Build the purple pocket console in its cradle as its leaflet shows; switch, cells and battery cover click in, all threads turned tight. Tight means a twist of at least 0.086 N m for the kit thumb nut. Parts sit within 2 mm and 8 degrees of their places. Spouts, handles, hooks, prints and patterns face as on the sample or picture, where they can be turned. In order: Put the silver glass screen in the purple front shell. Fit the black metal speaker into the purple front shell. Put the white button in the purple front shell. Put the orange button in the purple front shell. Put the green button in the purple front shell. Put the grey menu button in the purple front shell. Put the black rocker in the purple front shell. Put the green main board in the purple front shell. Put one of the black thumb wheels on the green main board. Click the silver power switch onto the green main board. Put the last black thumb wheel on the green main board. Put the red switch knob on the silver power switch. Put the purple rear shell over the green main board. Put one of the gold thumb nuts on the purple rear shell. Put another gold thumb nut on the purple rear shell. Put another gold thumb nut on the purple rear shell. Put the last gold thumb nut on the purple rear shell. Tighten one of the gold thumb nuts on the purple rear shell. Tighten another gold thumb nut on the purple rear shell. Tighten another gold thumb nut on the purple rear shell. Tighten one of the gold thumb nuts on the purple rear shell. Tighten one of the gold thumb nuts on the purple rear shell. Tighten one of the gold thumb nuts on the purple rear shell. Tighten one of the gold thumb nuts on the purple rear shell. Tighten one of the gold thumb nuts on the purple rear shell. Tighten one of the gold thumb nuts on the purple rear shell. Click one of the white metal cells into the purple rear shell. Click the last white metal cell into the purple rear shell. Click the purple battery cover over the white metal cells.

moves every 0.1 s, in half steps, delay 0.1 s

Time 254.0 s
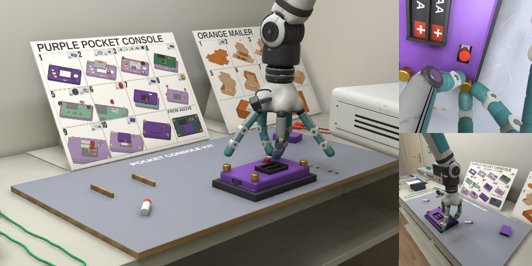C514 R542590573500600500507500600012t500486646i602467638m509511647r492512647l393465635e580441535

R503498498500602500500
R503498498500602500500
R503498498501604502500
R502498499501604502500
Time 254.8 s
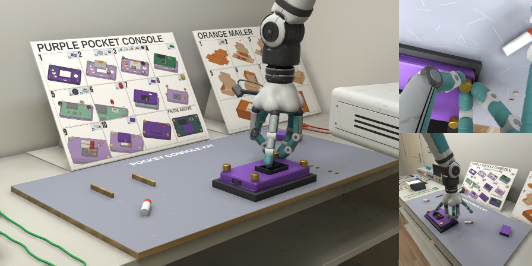C514 R542590573500600500600500506012t500486646i602467638m509511647r492512647l393465635e580441534

R503498501500594500500
R503498501501556502500
hold
R502498499500502500500
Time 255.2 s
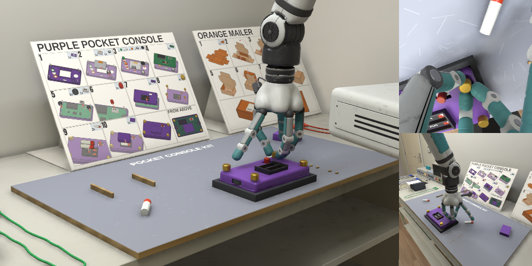C514 R542590573500600500584500445012t500486646i602467638m509511647r492512647l393465635e580441534

hold
hold
R503498498500498500500t500502499m498499499r501498499
R503498498500494500500t500501500m499500500r500499500
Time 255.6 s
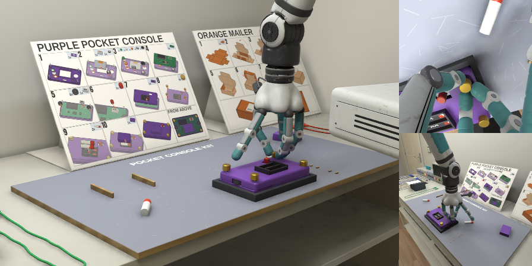C514 R542590573500600500584500445012t500486646i602467638m509511647r492512647l393465635e580441535

R502498499500490500500t500499500m500501500r500501500
R503498501500480500500m501501500r500501500
R503498501500446500500t500499500r499501500
R502498499501414502500t500498500m501501500r499501500
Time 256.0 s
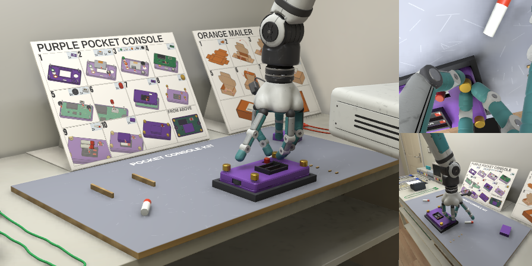C514 R542590573500600500590500457014t500485646i602467638m509512647r491513647l393465635e580441534

R502498499501400502500t500497500m502503500r498503500
R504498500500398500500
R504498500500398500500i503499498l498499499
R502498499500398500500t500499500i507498495l496499497
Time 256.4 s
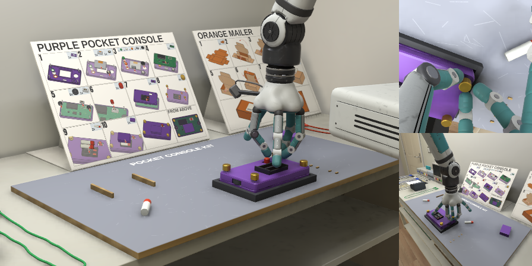C514 R543590573500600501598500520019t500482646i602467638m511514647r490515647l393465635e580441534

R502498499500398500500i508497493l495498496
R502498499500398500500i507498494
R503498501500398500500l497499497
R503498501500396500500i503499498
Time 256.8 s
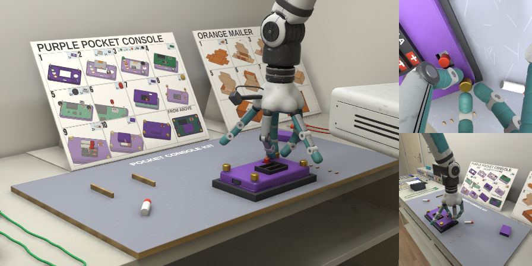C514 R542590573500600500548500588021t500482646i609465633m511515647r489516647l390464632e580441534

R502500499500396500500i504499496l497499497
R502500499500398500500i503499497
R502498499500398500500
R503498501500398500500l497499497
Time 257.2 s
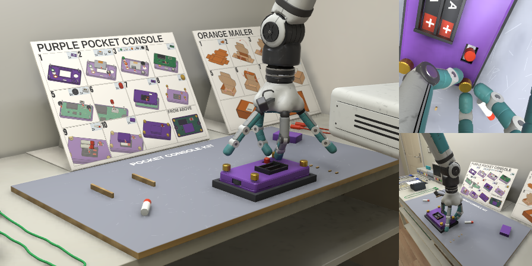C514 R542590573500600500473500596021t500482646i612464630m511515647r489516647l389464631e580441535

R502498499500398500500
R503498498500398500500
R503498498500396500500
R503498501500396500500
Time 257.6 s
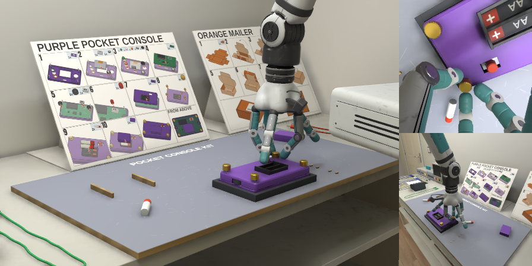C514 R542590573500600500414500551021t500482646i613463629m511515647r489516647l389464631e580441535

R503498501500398500500
R502498499500398500500
R503498498501398502500
R502498499501398502500
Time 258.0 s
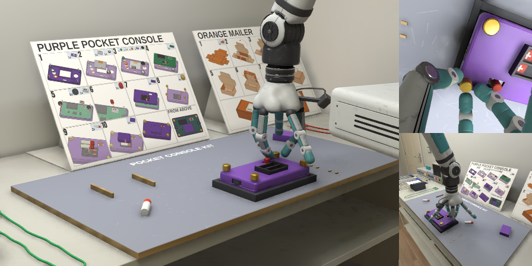C514 R542590573500600500403500476021t500482646i613463629m511515647r489516647l389464631e580441535

R502498499502398499500
R502498499502396499500
R502498499500396500500
R503498501500398500500
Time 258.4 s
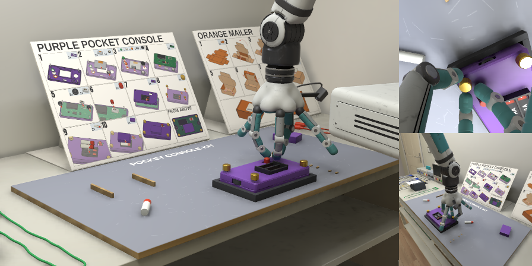C514 R542590573500600500447500415021t500482646i613463629m511515647r489516647l389464631e580441534

R503500501500398500500
R503500498500418500500
R503498498500458500500
hold
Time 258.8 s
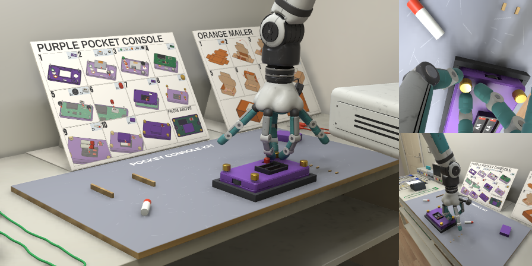C514 R542590573500600500506500400021t500482646i613463629m511515647r489515647l389464631e580441535

hold
Rt500501500m499499500r501499500l499500499
R503498501501504502500t500504500m497496500r503496500
R503498501501510502500
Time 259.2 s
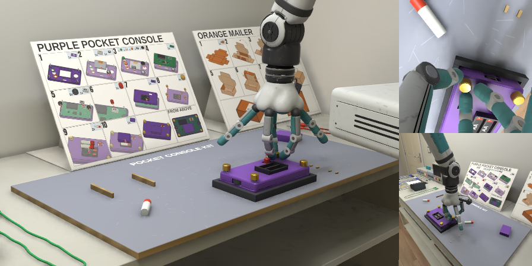C514 R542590573500600500511500401021t500482646i613463629m511515647r489515647l389464631e580441534

R502498499500522500500t500505500m497496500r503495500l498499498
R502498499498554501500t500505500m496496500r503495500
R502500499498586501500t500501499m498499499r501498499
R503500501500600500500t500503498i496501503m497498498r501497498l500501500
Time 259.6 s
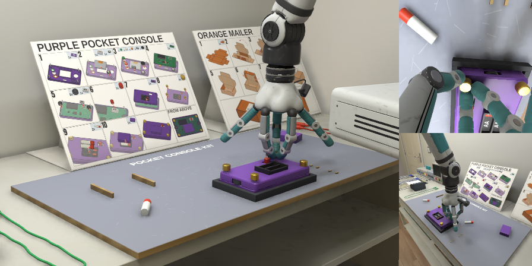C514 R542590573500600500490500401013t500486647i613463629m509511648r492512648l389464631e580441534

R503500501500602500500t500503497i494502505l502501502
R503500501500602500500i494502505m499499498r499496498l503501503
R503498501500604500500i495502504l502500502
R502498499500604500500i495502504
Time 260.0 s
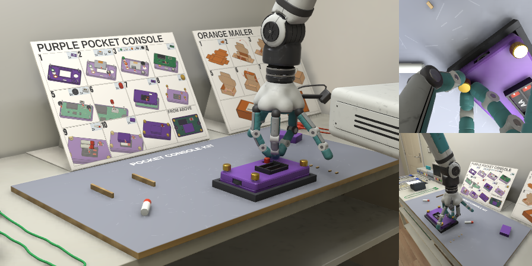C514 R543590573500600500418500442012t500486646i607465634m508511646r493512647l391465633e580441535

R502498499500602500500i496501503l502500501
R503498498500602500500i496501503m499499500
R503498498500602500500
R503498498498602501500
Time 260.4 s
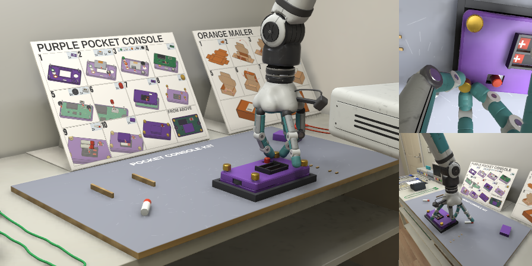C514 R543590573500600500401500516012t500486646i603467637m509511646r491512647l397466637e580441534

R503498501498604501500
R503498501500604500500
R502498499500602500500
R502498499500602500500
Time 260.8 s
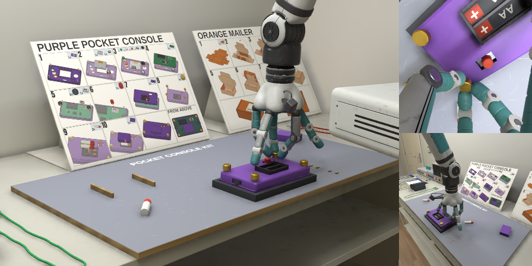C514 R543590573500600500440500580012t500486646i602467638m509511647r491511647l398466638e580441535

R503498501500604500500t500502499m497499499r502498499l496499497
R502498499500604500500
R502498499500602500500
R502498499500602500500
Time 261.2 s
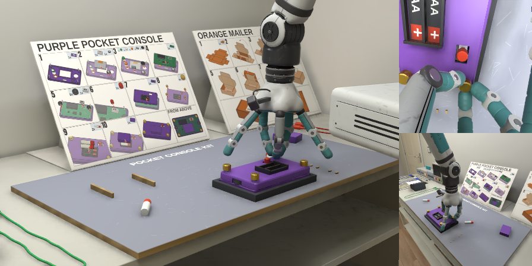C514 R542590573500600500513500599012t500486646i602467638m509511647r491511647l396466637e580441535

R503498498501602502500
R503498498501602502500
R502498499498604501500
R503498501498604501500r503497498
